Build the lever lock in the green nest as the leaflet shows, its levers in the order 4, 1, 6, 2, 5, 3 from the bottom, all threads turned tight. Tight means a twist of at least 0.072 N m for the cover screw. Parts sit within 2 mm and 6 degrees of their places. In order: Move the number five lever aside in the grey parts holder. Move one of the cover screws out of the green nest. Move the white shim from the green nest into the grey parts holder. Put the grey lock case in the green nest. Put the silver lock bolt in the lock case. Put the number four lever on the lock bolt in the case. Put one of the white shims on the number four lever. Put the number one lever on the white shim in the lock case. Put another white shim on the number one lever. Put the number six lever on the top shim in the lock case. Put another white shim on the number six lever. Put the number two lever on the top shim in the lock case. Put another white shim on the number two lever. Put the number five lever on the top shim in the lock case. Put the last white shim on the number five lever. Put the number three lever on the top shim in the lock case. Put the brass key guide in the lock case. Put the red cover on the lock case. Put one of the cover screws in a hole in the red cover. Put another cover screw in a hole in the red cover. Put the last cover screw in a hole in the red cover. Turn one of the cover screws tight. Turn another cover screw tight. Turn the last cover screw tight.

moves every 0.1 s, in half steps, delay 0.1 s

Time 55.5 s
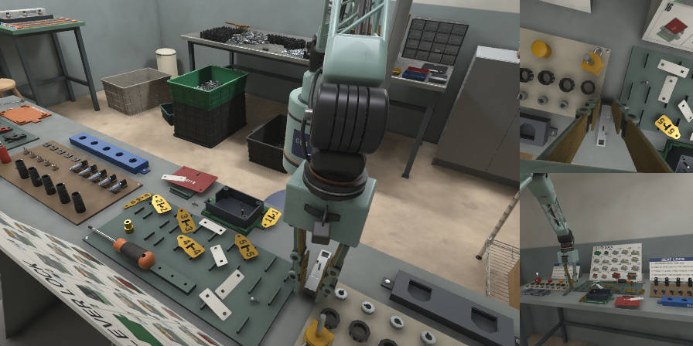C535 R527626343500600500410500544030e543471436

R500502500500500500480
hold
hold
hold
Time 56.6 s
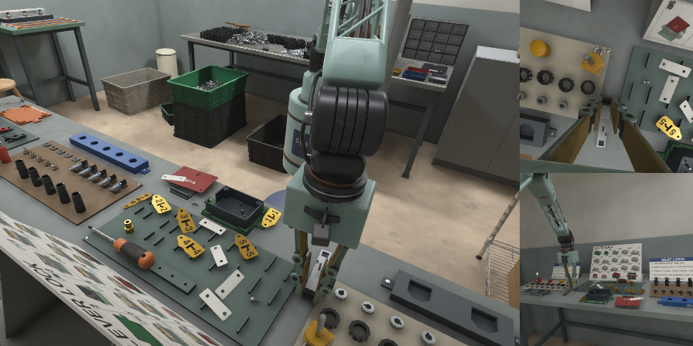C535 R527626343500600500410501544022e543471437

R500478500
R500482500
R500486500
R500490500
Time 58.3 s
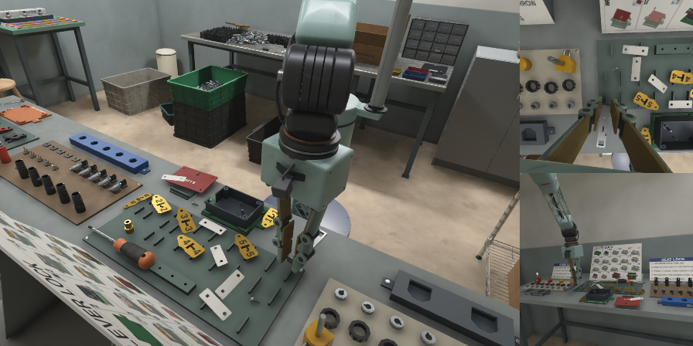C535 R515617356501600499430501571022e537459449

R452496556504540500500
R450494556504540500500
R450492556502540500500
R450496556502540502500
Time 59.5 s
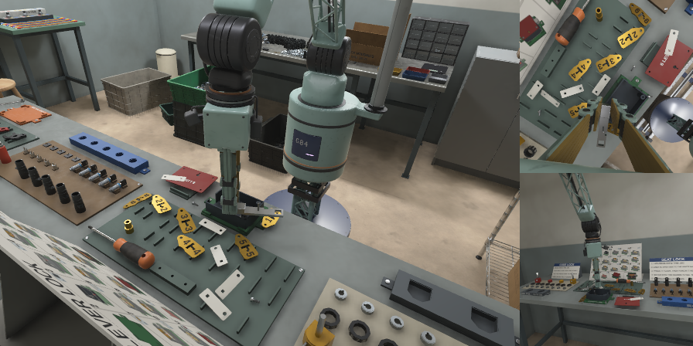C535 R483614392500600499515501599022e519446469

R452496556502542500500
R455496552502540502500
R457496546502534502500
R469500533502526500500
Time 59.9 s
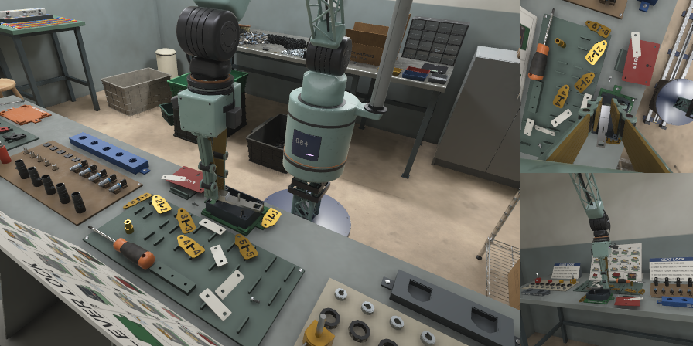C535 R474613402500600499541501591022e515444475

R480508520502516500500
R491512509502508500500
R498512504
hold
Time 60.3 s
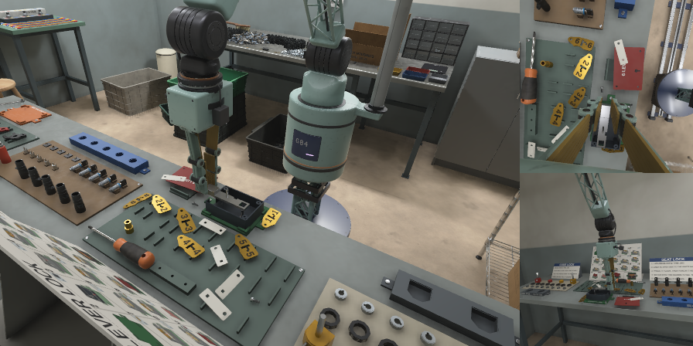C535 R469615407500600500554500584022e512445476

R502502500
hold
hold
hold
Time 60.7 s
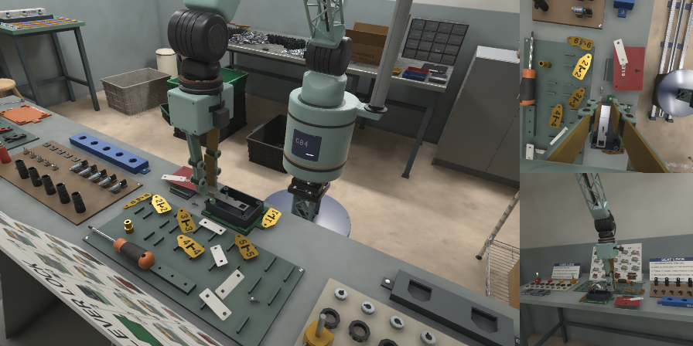C535 R469616407499600500553500585022e512445476

R500506500498500502500
R500512500
R500516500
R500518500
R500520500
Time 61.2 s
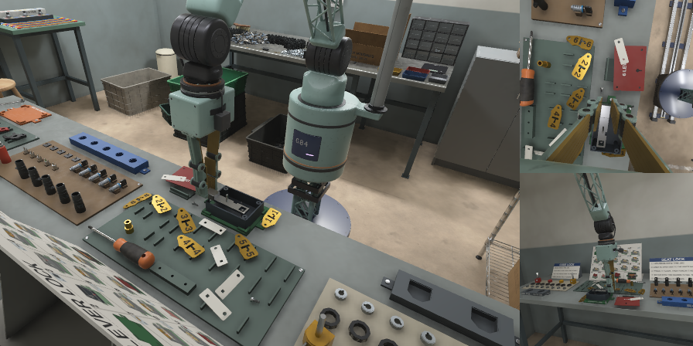C535 R469618407498600499553502585022e512446475

R500520500
R500518500
R500514500
R500510500
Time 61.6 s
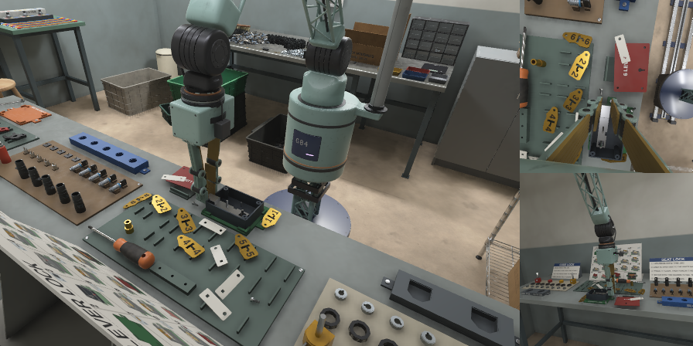C535 R469623407499600499553501585022e510448472

R500508500
hold
hold
hold
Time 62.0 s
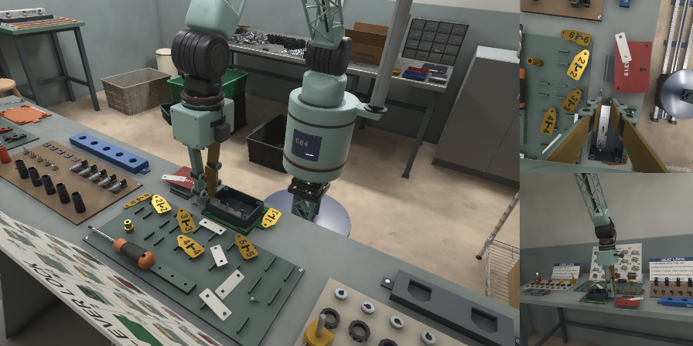C535 R469624407499600499553502585022e510449472

R500502500500500500510
R500502500500500500507
hold
hold
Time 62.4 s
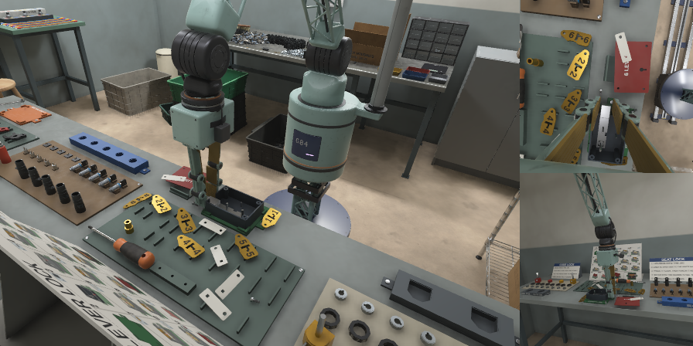C535 R469624407499600499553502585030e510449472

hold
hold
R500482500
R500462500
R500446500500498500500
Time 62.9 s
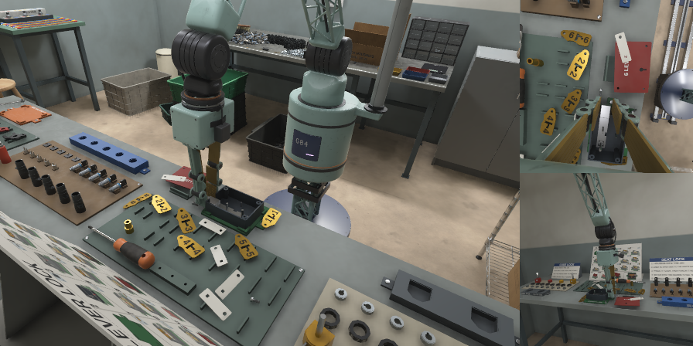C535 R469622407499600499553502585030e511447474

R500446498500494500540
R499452494502484500540
R499462492502472500540
R497478486502450500540
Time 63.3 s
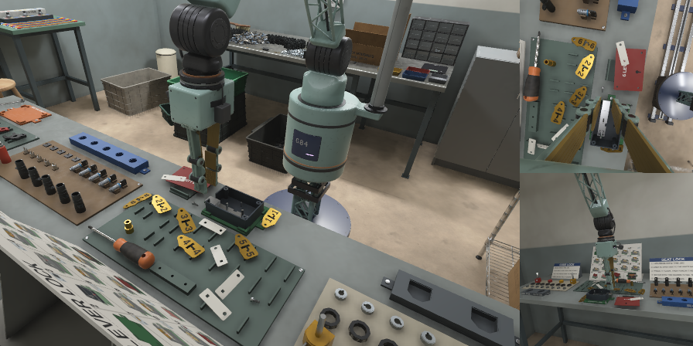C535 R469611406498600499546502589037e514442478

R496492480502432500536
R496500476502422500500
R496502476502422500500
R496498476500420500500
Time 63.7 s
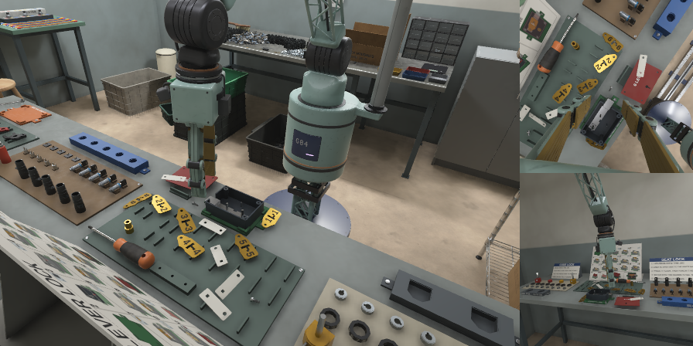C535 R469609402499600499497500600080e514444476

R496500476500420500500
R496500476500422500500
R496502476500422500500
R496500476500420500500
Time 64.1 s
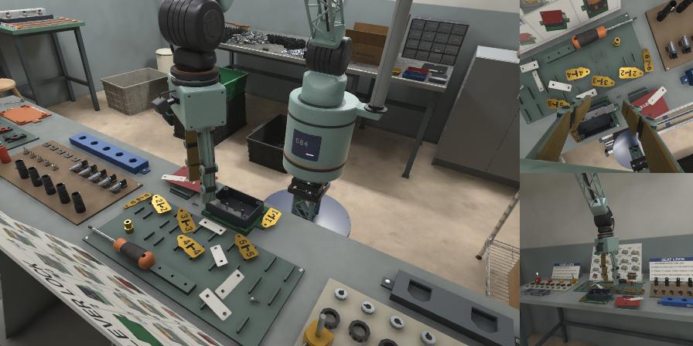C535 R468609397499600500441500581080e513447473

R496500476500422502500
R496500476500422502500
R496500476500422500500
R496500476500422500500
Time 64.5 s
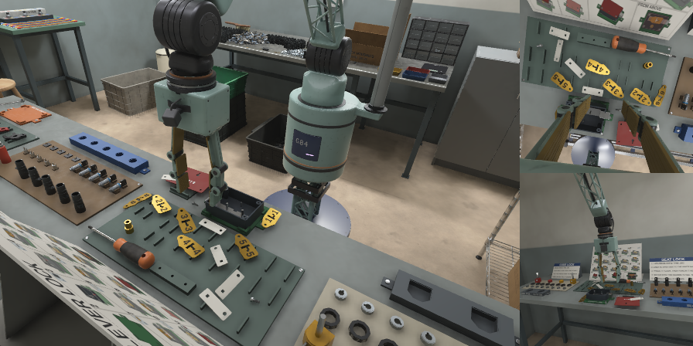C535 R467609391499600500406499533080e513449470

R496502476500422500500
R496500476500420500500
R496500476500420500500
R496500476500422500500
